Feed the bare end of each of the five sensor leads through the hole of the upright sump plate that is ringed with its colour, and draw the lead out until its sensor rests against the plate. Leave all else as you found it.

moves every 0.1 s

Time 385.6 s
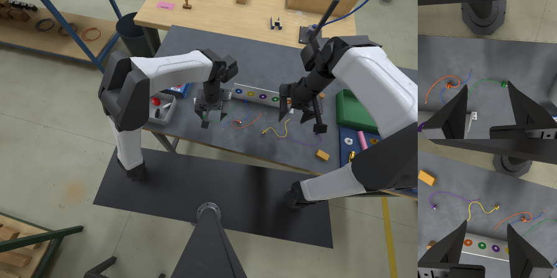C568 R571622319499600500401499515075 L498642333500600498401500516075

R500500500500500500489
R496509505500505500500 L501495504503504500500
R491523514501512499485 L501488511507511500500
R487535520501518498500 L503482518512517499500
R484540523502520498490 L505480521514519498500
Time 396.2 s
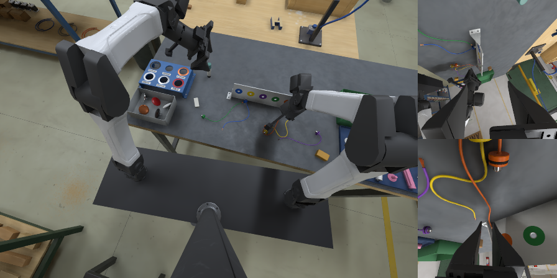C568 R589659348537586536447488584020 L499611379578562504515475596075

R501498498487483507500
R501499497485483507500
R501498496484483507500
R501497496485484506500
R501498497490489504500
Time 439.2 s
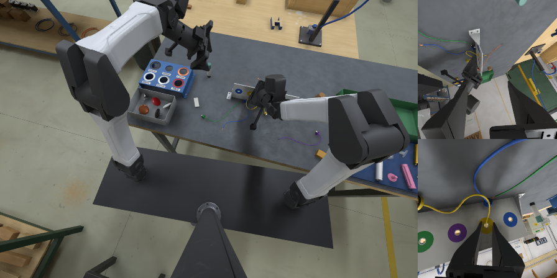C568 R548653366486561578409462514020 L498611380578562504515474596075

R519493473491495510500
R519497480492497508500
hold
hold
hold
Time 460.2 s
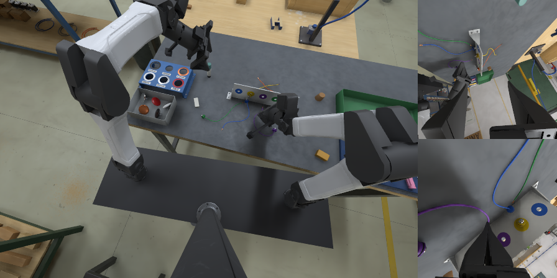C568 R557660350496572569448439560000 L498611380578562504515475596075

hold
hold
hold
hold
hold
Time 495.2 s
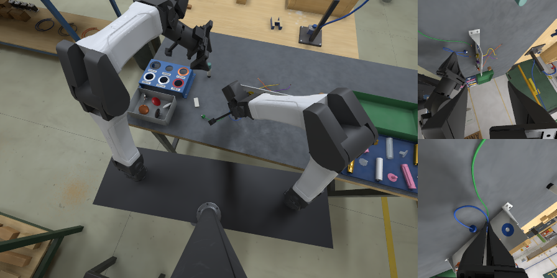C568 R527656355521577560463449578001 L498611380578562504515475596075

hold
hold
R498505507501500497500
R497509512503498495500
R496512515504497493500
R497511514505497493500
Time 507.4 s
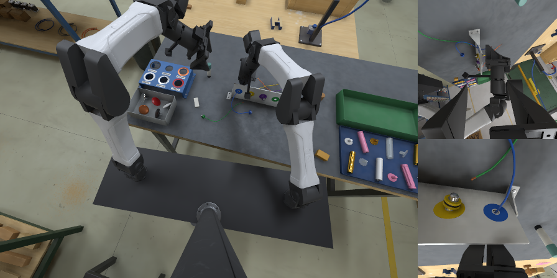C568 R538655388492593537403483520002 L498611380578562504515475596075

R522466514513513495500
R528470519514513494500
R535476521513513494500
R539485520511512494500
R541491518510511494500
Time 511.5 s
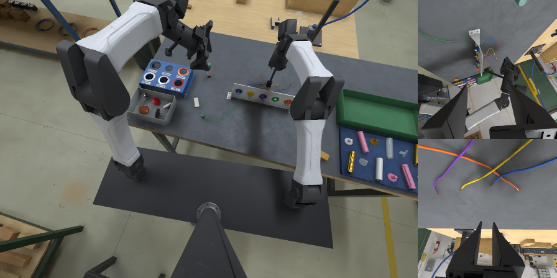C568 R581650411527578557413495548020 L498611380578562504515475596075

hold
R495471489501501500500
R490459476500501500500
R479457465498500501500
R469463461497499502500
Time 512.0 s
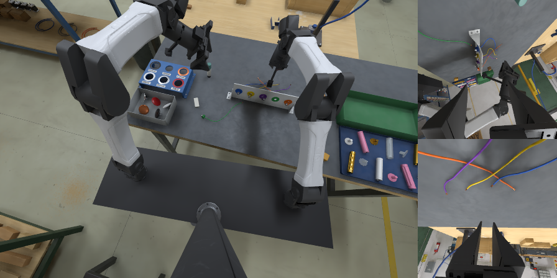C568 R578642404527579556413495549020 L498611380578562504515475596075

R461478460495498503500
R457489459494498503500
R455497457492497504500
R453498457492497504500
R453496457493497504500
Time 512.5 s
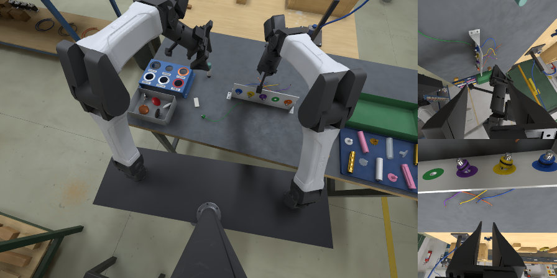C568 R560638389520584550411495545020 L498611380578562504515475596075

R452494459494497504500
R452493459494497504500
R453494459494497504500
R455497460493497503500
R458502462493497503500
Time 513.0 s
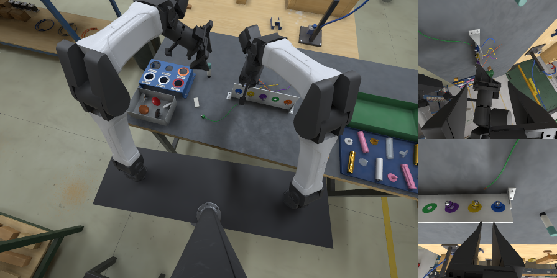C568 R537638370513590541409495541020 L498611380578562504515475596075

R467513472495498504500
R478525482497498504500
R487537491497498502500
R494544496497499501500
R497548499497499501500
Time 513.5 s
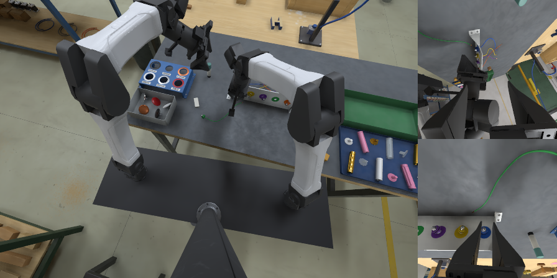C568 R528650362509593536408494538020 L498611380578562504515475596075

R498548496
R499537495
R501522495497499499500
hold
R500508497498499500500
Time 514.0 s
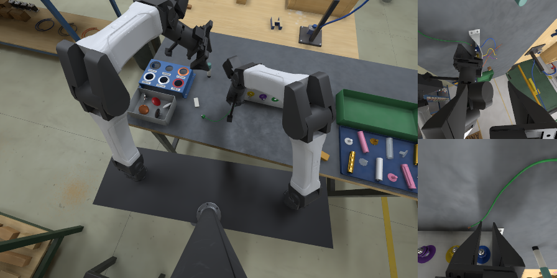C568 R528661362508594534407494538020 L498611380578562504515475596075

R500509498
R502514498498499499500
R504519499499499497500
R505520499
R505518499
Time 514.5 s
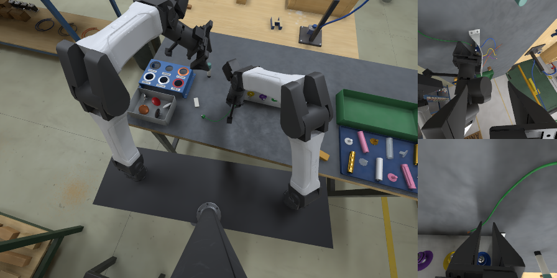C568 R528665362509594534407496537020 L498611380578562504515475596075

R503516498
R503516499
R504516498
R504515498
R504516498
R504516498499500499496
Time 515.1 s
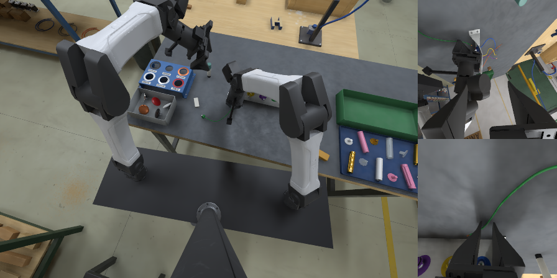C568 R528666362509594534407495537020 L498611380578562504515475596075

hold
R503516498499500499496
hold
R502516499499500500496
hold
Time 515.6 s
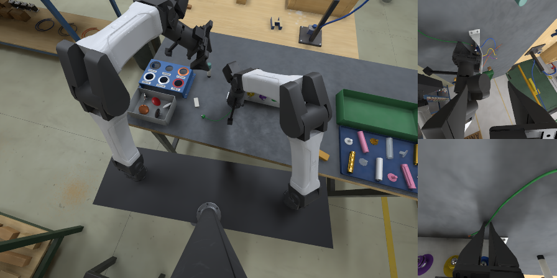C568 R529667362511594534407497537008 L498611380578562504515475596075

R499516499499500500497
hold
R500516500499500501497
hold
hold
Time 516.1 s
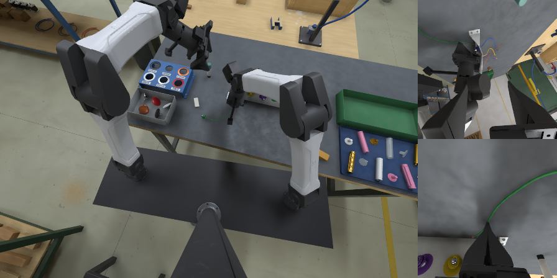C568 R529667362510593534407497537000 L498611380578562504515475596075

hold
hold
hold
hold
hold
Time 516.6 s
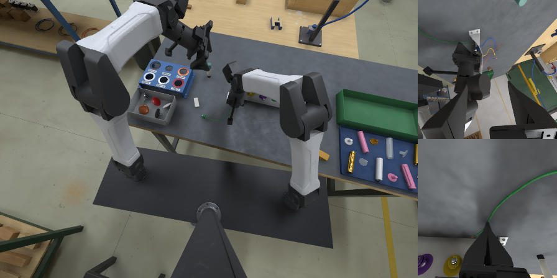C568 R529667362511593534407497537000 L498611380578562504515475596075

hold
hold
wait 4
R499516499499500501513
hold
R501516498498500500500
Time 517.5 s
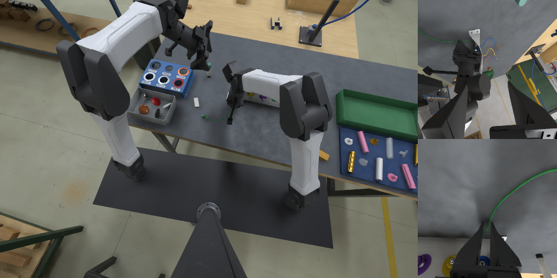C568 R529666362510593535407496537013 L498611380578562504515475596075

hold
R501516497498500500509
hold
hold
hold
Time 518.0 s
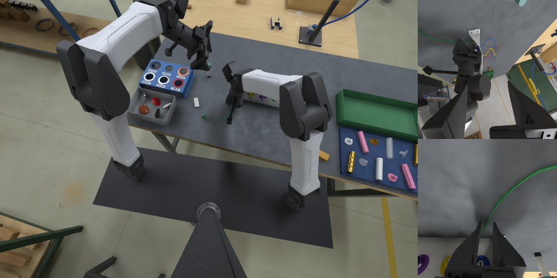C568 R528666363508593536407494537022 L498611380578562504515475596075

hold
hold
R502514496497508497496
R499512497497514495500
R500511498498512496496
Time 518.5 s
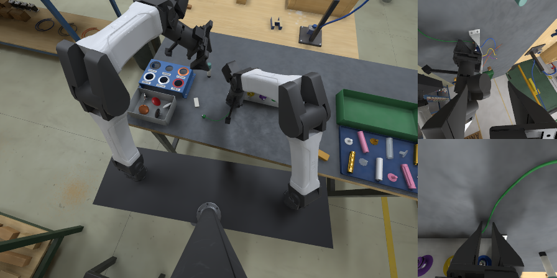C568 R528667363513593534410496544018 L498611380578562504515475596075

R500511497498506497500
R499511497498502499496
hold
R498511497498500499497
hold
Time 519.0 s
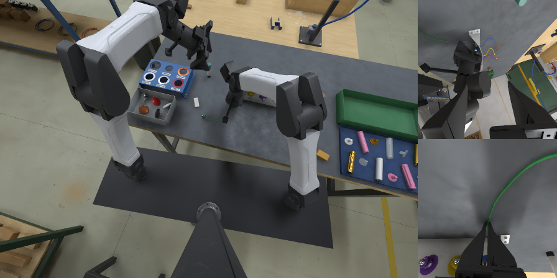C568 R528667363517593533412498548004 L498611380578562504515475596075

R498511498498500500497
hold
hold
hold
hold
R501504491496502502500
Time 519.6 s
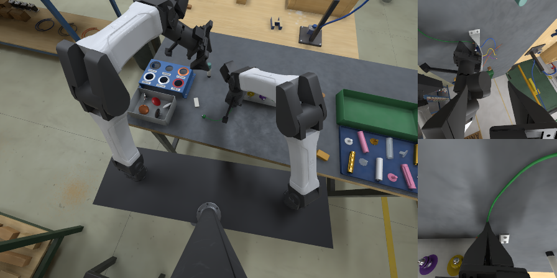C568 R528666363516593534412498548000 L498611380578562504515475596075

R503498484493504504500
R502497477490504505500
R503499473487504506500
R503502474484504507500
R503505473480505509520
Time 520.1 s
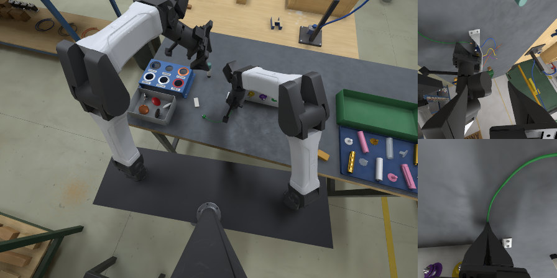C568 R529666359510597524416496553000 L498611380578562504515475596075

R503507475481504507500
R502508484487503505500
R502508490492502502500
R503508492
hold
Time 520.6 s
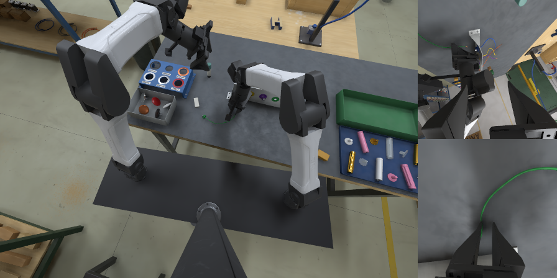C568 R529666354503600509417497556020 L498611380578562504515475596075

hold
hold
hold
R503510493
R503512493495501499507
hold
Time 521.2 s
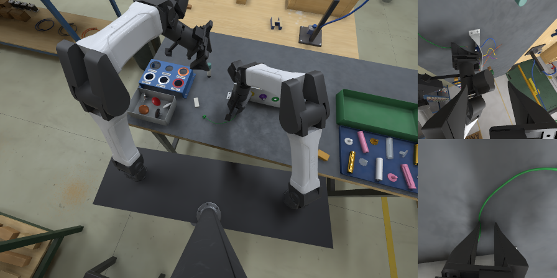C568 R529666354503600509417497556027 L498611380578562504515475596075

hold
hold
R504512492496501499508
hold
hold
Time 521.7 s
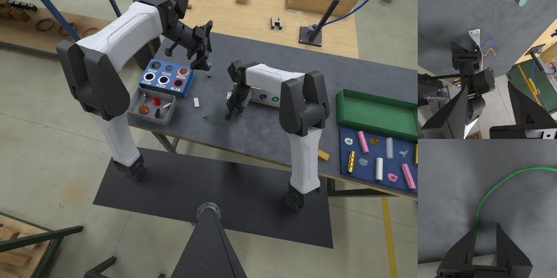C568 R529666354502600510417497556035 L498611380578562504515475596075

hold
hold
hold
hold
hold
R502503495496501497500
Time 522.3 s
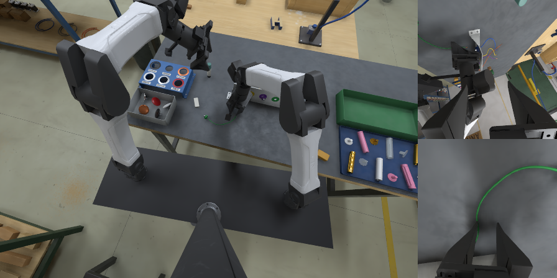C568 R529666354502600510417497556035 L498611380578562504515475596075

R501496498497501497496
R506492498498501497500
R510494496500500498500
R510495496501499499500
R511494497502499500500
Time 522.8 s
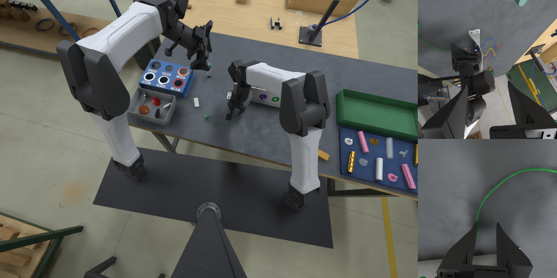C568 R531665352506600507417501556031 L498611380578562504515475596075

R508491502504500501496
hold
R502492504503500501496
hold
R502494503502500500497
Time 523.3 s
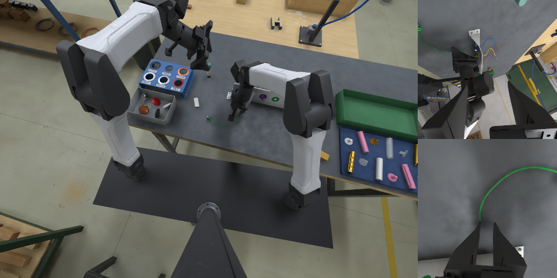C568 R532664352505600508417500556023 L498611380578562504515475596075

hold
hold
R498497500508500500500
R495500497514501500500
R497501496514502499500
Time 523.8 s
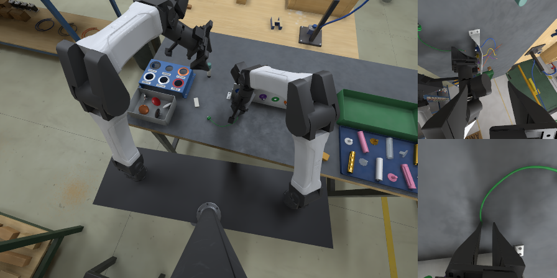C568 R532665351505599515418496557020 L498611380578562504515475596075

R498500498510501500500
R499501500
R501501500503500500503
R503501500
R505502500501499499506
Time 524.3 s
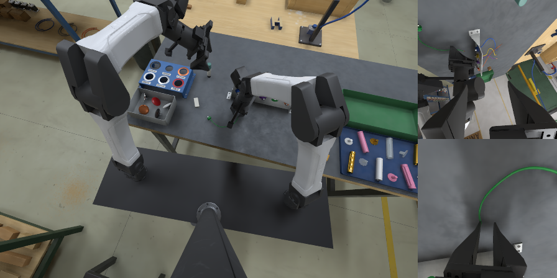C568 R532666351505597523418491557023 L498611380578562504515475596075

R506503500
R507502499500499498506
R508502499
R509503498499500498505
hold
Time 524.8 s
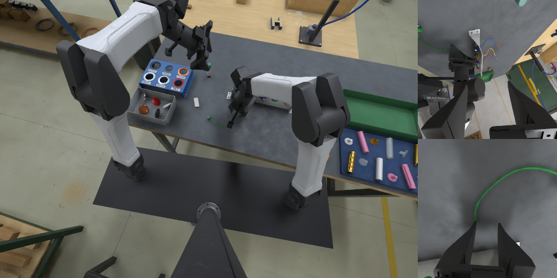C568 R531666352504597525418489555040 L498611380578562504515475596075

R511503497
hold
hold
hold
R510503496498500498506
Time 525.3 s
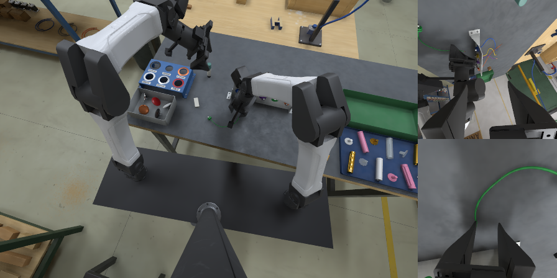C568 R532666352503597524418489556040 L498611380578562504515475596075

hold
hold
hold
R511503495498501497506
hold
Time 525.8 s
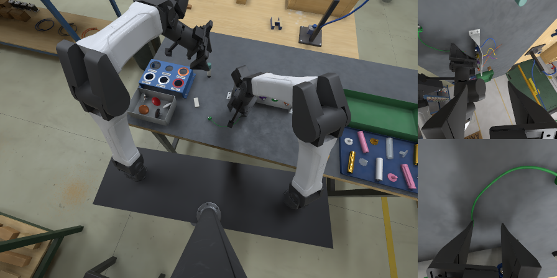C568 R531666353502597525418487555051 L498611380578562504515475596075

hold
hold
R512504494497500496505
hold
hold
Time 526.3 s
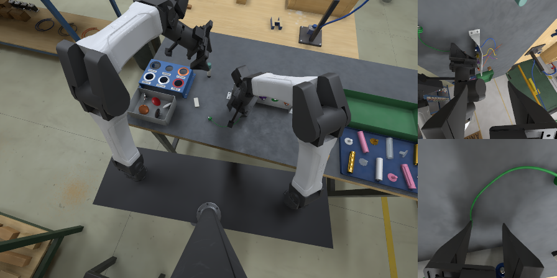C568 R531666353502597525418487555056 L498611380578562504515475596075

hold
R510501495502500503500
R509499497506500510500
R511500496510500515500
R514502495510499516500
R519505494509500512500
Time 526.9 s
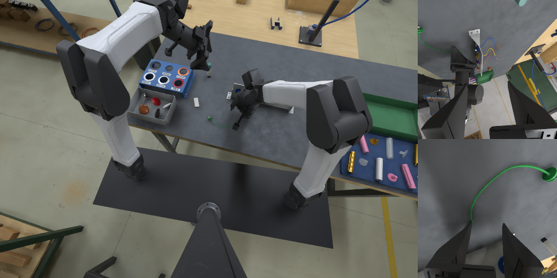C568 R532664353486593535421468553056 L498611380578562504515475596075

R523508492505500507500
R527511491502501501500
R532513489
R534515487
R535516486495502491500
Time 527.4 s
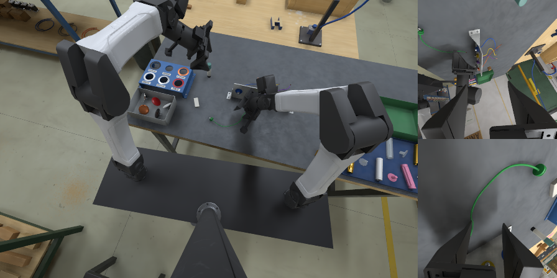C568 R535663352469584544428449547056 L498611380578562504515475596075

R531517485490502485500
R526518485484501479500
R522515486480502475500
R514510488479501476500
R510505490481500478500
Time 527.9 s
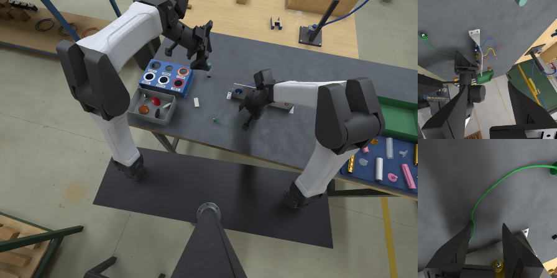C568 R541664351486594532421470553056 L498611380578562504515475596075

R504500493484499482500
R500498497490500489500
R499498499495500495500
hold
R499502500
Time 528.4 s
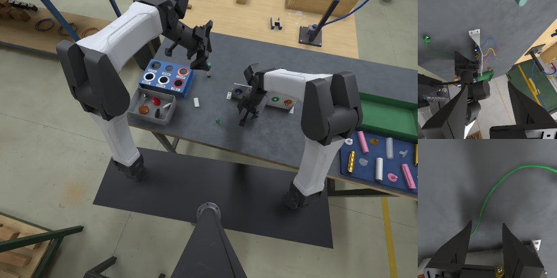C568 R542664349504599515417495556056 L498611380578562504515475596075

hold
hold
R506503499497508498496
R512503498495515498500
R514503498494518499500
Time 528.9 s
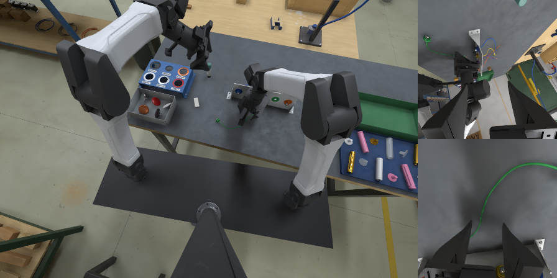C568 R543664348506599513421497561056 L498611380578562504515475596075

R515503499494518499500
R511505500496513499500
R506508500498507499496
R503512500
R502515499499501499496
